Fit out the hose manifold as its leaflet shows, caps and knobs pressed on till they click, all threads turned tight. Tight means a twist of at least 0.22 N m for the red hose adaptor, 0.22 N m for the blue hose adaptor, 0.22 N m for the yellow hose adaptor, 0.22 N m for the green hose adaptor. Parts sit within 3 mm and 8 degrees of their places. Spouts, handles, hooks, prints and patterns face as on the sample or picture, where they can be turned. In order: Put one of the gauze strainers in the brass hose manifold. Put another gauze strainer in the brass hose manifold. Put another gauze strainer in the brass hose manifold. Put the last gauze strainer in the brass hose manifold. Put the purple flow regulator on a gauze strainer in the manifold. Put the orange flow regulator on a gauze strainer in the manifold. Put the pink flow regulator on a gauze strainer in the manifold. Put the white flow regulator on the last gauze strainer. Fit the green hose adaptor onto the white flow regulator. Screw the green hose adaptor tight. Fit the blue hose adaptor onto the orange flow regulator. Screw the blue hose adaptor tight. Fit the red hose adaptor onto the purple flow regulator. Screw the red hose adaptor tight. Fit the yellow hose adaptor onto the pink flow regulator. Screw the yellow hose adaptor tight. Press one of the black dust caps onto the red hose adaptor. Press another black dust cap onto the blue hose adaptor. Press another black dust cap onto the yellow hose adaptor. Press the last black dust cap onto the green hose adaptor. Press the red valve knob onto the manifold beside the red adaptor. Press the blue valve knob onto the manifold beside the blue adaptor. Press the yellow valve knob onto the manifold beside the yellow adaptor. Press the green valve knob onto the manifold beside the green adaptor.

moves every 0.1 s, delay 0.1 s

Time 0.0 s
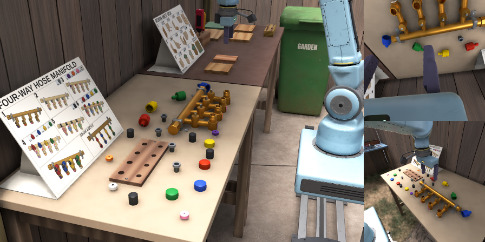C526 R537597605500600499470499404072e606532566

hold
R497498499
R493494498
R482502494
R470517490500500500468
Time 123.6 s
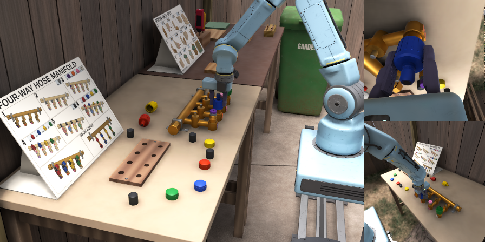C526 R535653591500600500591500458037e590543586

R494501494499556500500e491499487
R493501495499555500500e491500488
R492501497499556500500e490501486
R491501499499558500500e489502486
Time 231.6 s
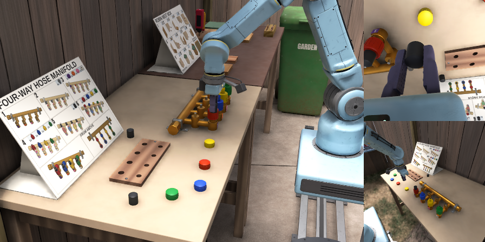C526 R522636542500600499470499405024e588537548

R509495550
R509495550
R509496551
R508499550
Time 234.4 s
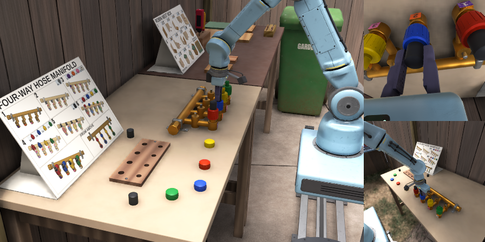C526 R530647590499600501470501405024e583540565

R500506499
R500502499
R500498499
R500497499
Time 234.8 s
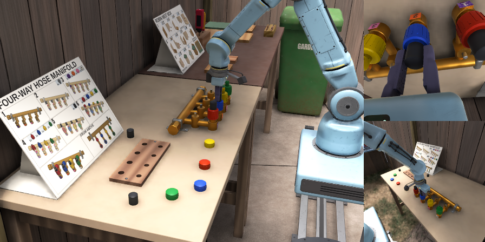C526 R530647590499600501470500405024e583540565

hold
hold
R500497499500500499517
hold
hold
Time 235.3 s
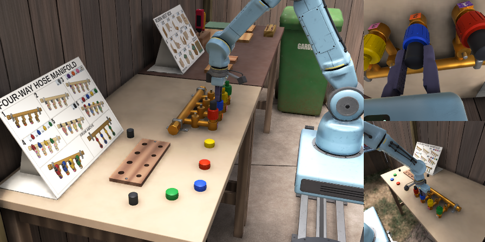C526 R530647590499600500470500405024e583540565

hold
hold
hold
R499497500
R499490498
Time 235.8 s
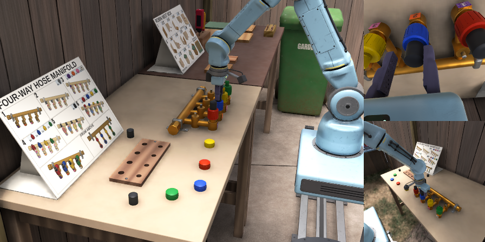C526 R530646590500600500470500405041e584540565

R495480495500499500500
R488470492500498500500
R476473488500497500500
R462488483500496500500
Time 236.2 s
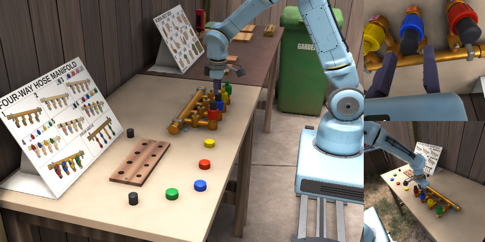C526 R528640588500600500471500404041e587538563

R452502479499495500500
R450508478499495500500
R451510479500496500500
R450512478500496500500
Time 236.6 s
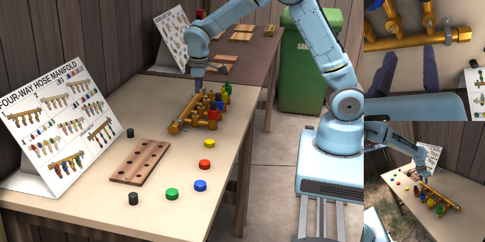C526 R509636580500600500478500402041e576544561

R452512479500496501500
R452511480500496501500
R451512479500496500500
R451513479500496500500
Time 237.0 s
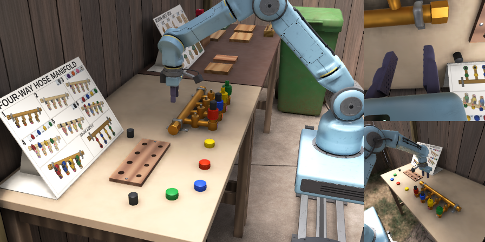C526 R487640570500600500484500401041e560556559

R452513479500496501500
R454515480500496501500
R458517482500496501500
R464519484500497500500
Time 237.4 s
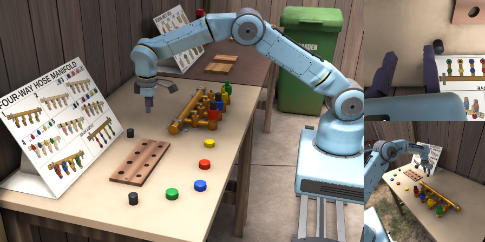C526 R466646561500600500490500400041e544575555

R470520487500497500500
R479519491500497501500
R489516496500498501500
R496509499
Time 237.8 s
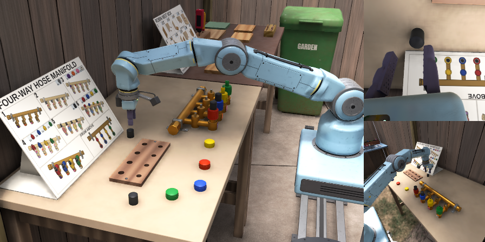C526 R454654555501600500495500400041e534596552

hold
hold
hold
R499505500
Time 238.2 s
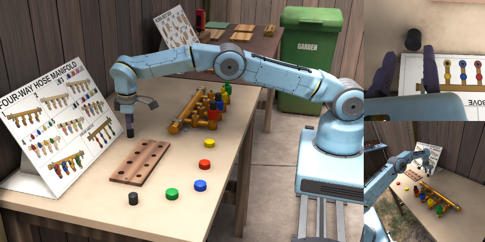C526 R452657554500600500496500400041e533598552

R499510501
R500514501
R500516502
R500515502
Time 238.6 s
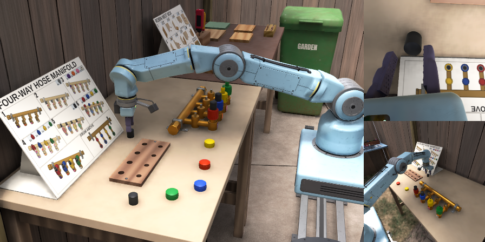C526 R452661555500600500496500400041e532600552

R500512502500500500472
R501505501
R500502501
hold
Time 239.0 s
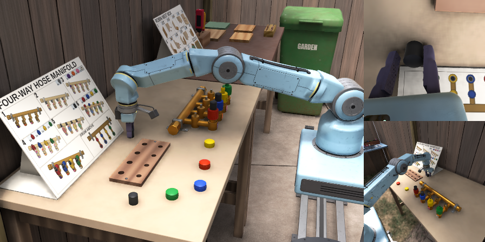C526 R452666555500600500496500400031e532601553

R500500501
hold
hold
hold
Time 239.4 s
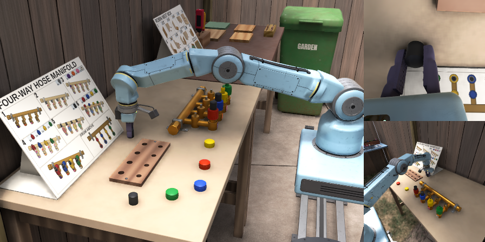C526 R452666556500600500496500400024e532601553

hold
R500493500
R500483500
R502469501500501500500
R506460504500503500500
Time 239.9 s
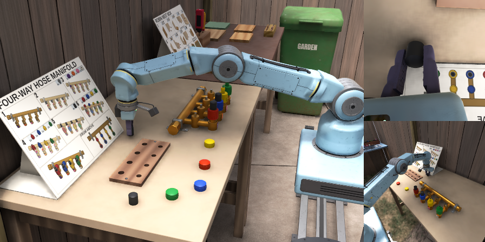C526 R452664556500600500496500400024e532600553

R514455509500504500500
R523457515500504500500
R531463520500503500500
R537471524500503499500
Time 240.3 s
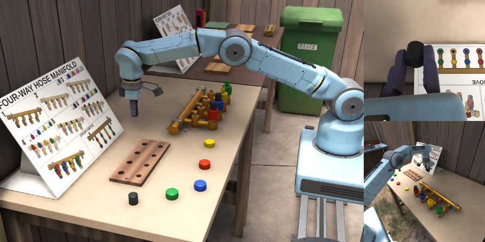C526 R458644560499600500491500400024e538585555

R541480526500504499500
R543486527500504500500
R545490528500503500500
R545494528500503499500
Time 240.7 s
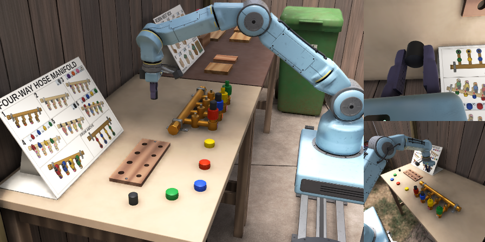C526 R473635569500600500486500401024e553563559

R544496527500503499500
R545496528500503499500
R546495529500503500500
R545496529500503500500
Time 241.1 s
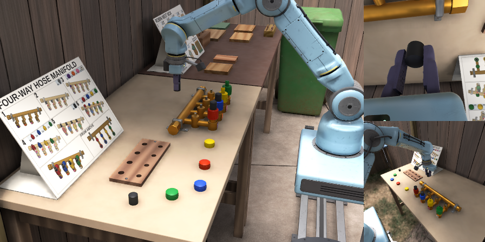C526 R495632583500600500481500402024e567551564

R545496528500503500500
R545497528500503499500
R546499529501503499500
R545502528500503500500
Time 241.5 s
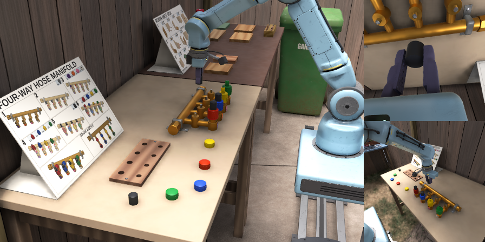C526 R514631596500600500476500403024e580542568

R542507526500503500500
R537512524500503499500
R524515516500503499500
R511514508
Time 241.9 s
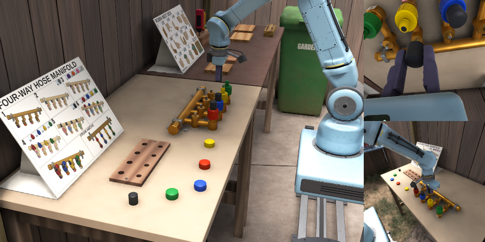C526 R532634607500600500472500404024e589538571

R503508502
R501502500
hold
R500500500
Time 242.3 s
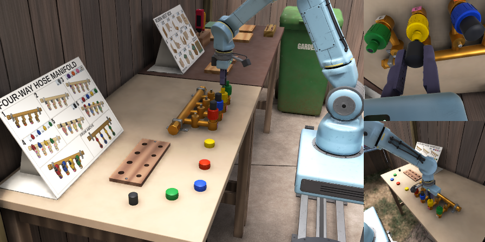C526 R535638609500600500470500404024e589539572

R500501500
R500505500
R500509500
R500511500
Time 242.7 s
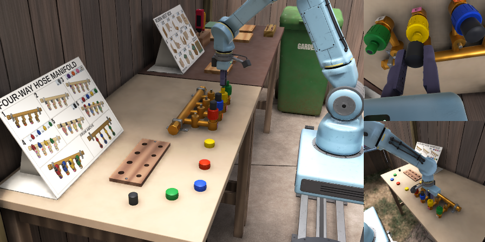C526 R535639609500600500470500404024e589539572

R500512500
R499512500
R500512500
R500510500
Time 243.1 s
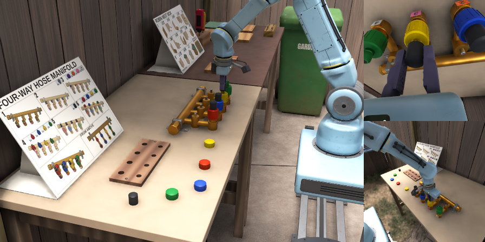C526 R535644609500600500470500404024e586541574

R500509500
R500509500e493503499
R500512500
R500514500
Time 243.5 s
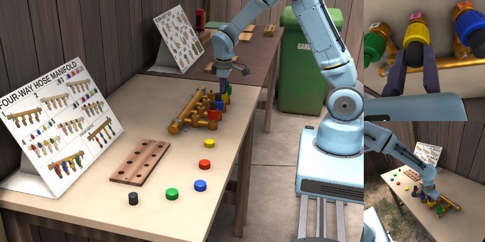C526 R535646609500600501470500405024e584541574

R500516500499500500500
hold
hold
R500513500
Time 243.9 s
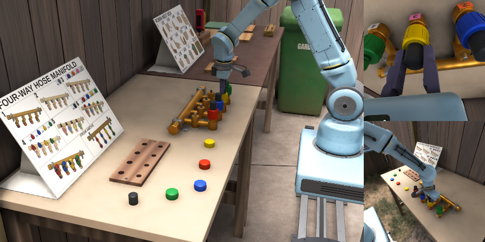C526 R535647609499600501470500405024e584542574

hold
R500512500
R500509500
R500506500
R500503500
R500500500
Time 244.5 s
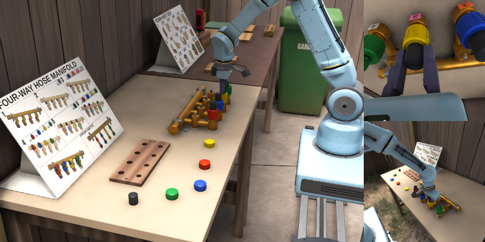C526 R535647609500600500470500405024e584542574

R500499500
hold
hold
R500499500500500500517
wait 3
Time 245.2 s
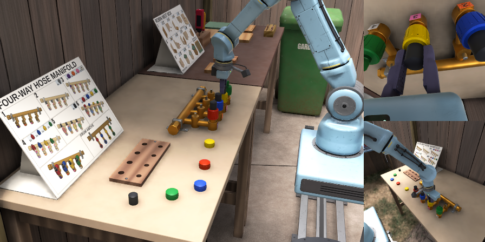C526 R535647609500600500470500405024e584542574

hold
hold
hold
hold
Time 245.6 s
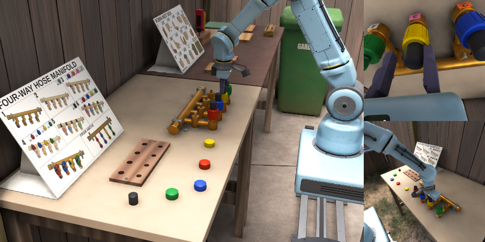C526 R535647609500600500470500405041e584542574

R500497499
R499490498
R497479494500499500500
R496468490500497500500
R492467480499495501500
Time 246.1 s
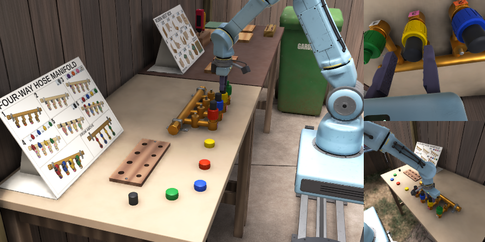C526 R535642608500600500471500404041e586540572

R484476466499493501500
R479488455499492501500
R478495452499492502500
R478498452499493502500
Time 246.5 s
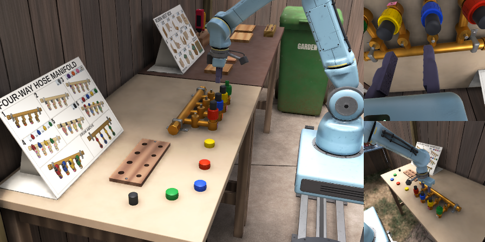C526 R530632597498600499479499402041e591537565

R477500452499493501500
R477502452499493501500
R478504452500493502500
R478505452500493502500
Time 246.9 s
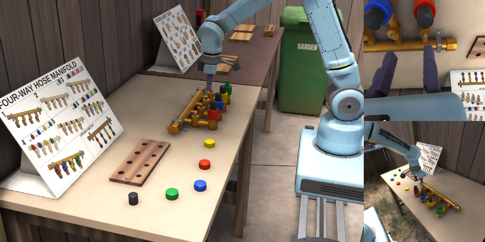C526 R519631573496600498491497400041e588537559

R477504452499494502500
R477505452499494502500
R478506452499494502500
R478506452500494501500
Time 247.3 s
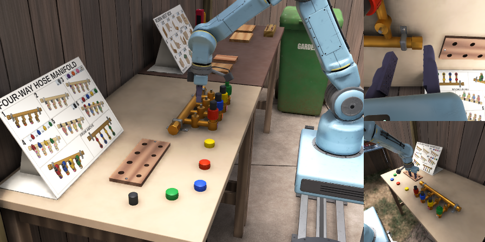C526 R510633552494600497501497400041e582540553

R478506452500494501500
R478506453499493502500
R478505453499493502500
R478505453500494502500
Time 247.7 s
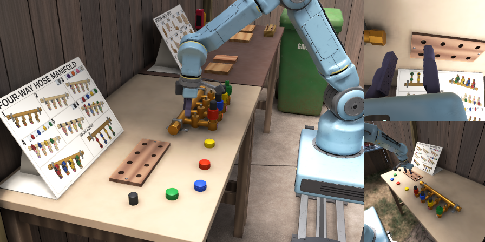C526 R500636531492600496511497401041e574545545

R478506452500494502500
R478507453500494502500
R477506453500493502500
R478507452500494502500
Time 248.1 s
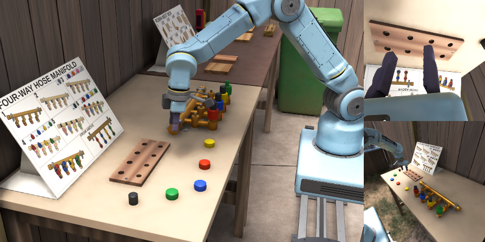C526 R491638511490599495520497402041e565552536

R478508454500494502500
R478509454500493502500
R478510454500493502500
R479512454500493502500
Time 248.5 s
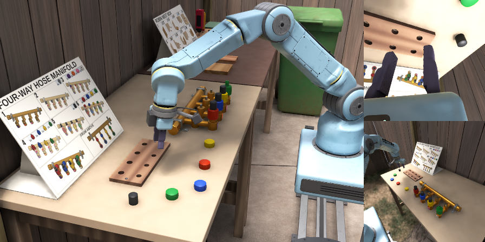C526 R481642490488599494530498405041e557564524

R479515455500493502500
R481519458500493502500
R483524462500493502500
R487524472500494502500
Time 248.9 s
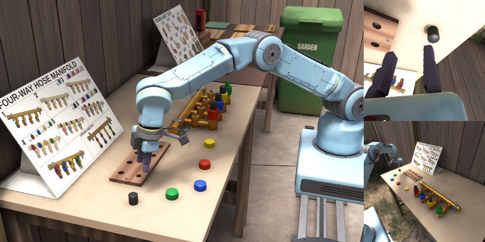C526 R473647472487599493539499408041e549581512

R493520485499496502500
R497512495
hold
R500501500500500500500
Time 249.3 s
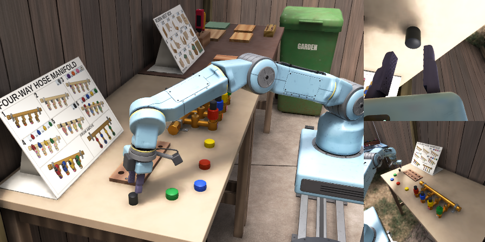C526 R469656462485599492546500411041e545593507

hold
hold
R498505500
R497510500
R496516501
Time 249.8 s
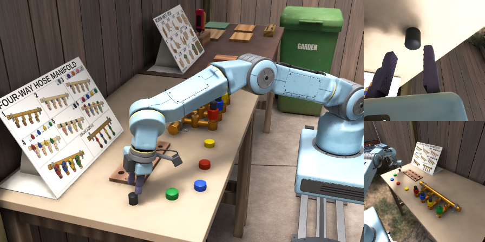C526 R469657462485599492546500411041e545594507

R496516501
R496515500
R497512500500500500472
R499506501
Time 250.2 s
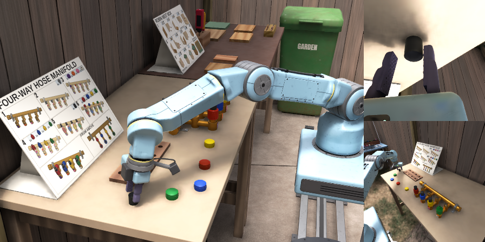C526 R467663462485599492546500411041e543598507

R499502502
hold
hold
hold
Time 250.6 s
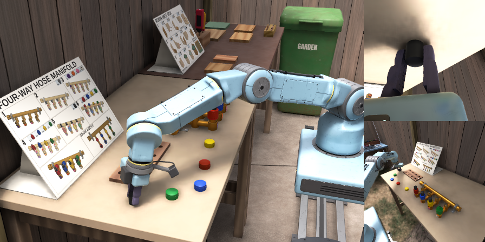C526 R466666463485599492546500411024e543600507

R500493500
R500484500
R502469503500502500500
R504458508500505500500
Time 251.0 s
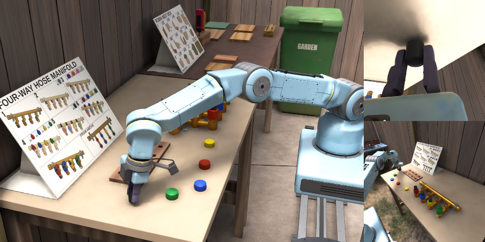C526 R466664463485599492546500411024e543598507

R507454518500506500500
R511458527500507499500
R516464535500507499500
R519471539501507500500
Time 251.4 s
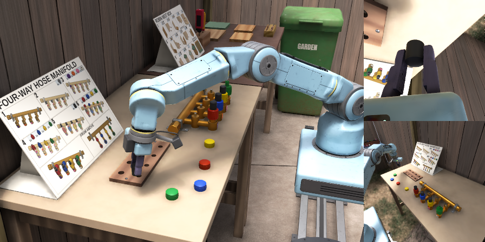C526 R468646468484599493539500408024e548583512

R520477543501507500500
R521481545500506499500
R521485547500506499500
R521488548500506499500
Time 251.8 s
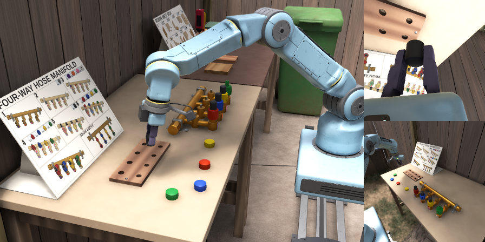C526 R477634486484599495529500404024e558563523

R522491548500506500500
R522493549500506500500
R522495548501506499500
R523496549501505499500
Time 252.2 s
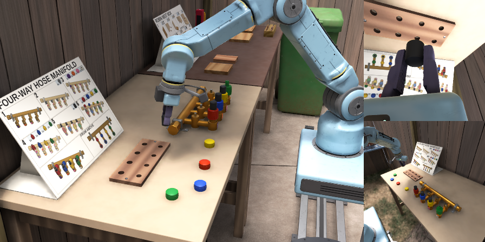C526 R487629510484599496519499402024e568550535

R522497548500505500500
R522497548500505500500
R523498549500505500500
R523498549500506500500
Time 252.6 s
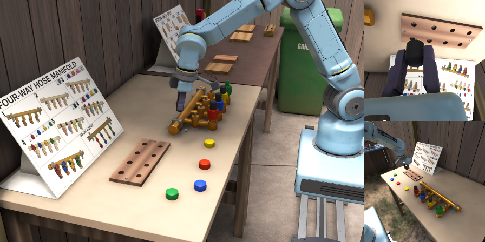C526 R497628531484599498511500401024e577543544

R522497549501506500500
R522497549501505499500
R523498549500505499500
R523498549500505500500
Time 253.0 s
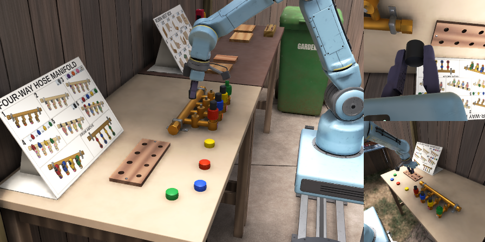C526 R507627553484599500503500400024e586538552

R523498549500505500500
R522498549500506500500
R522498549501506500500
R523498549501505500500
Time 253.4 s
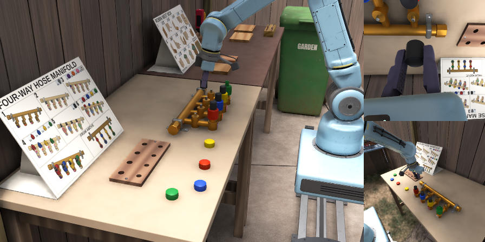C526 R515626572484599500496500400024e593535558

R523500549500505500500
R523502550500506500500
R523502549500506500500
R523503548500506500500
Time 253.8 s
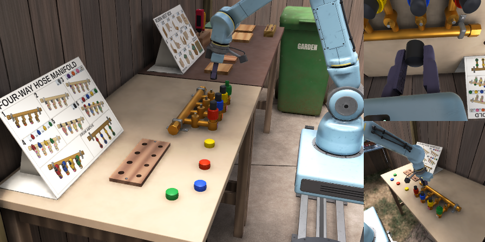C526 R526626596483599502487500401024e597534564

R522507549501506500500
R522510549501506500500
R520515544500507500500
R517519537500507500500
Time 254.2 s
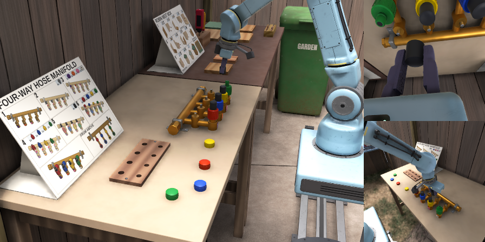C526 R536629617484599504478500403024e597535572

R511520523500505500500
R505516511
R501509503501501500500
hold
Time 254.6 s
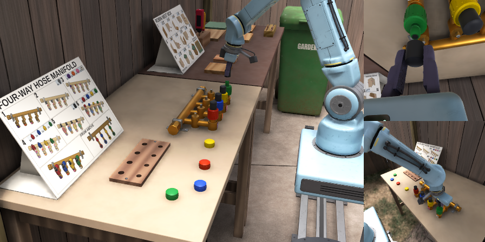C526 R541636628484599504471499404024e594538579

hold
hold
R500504499
R500509499
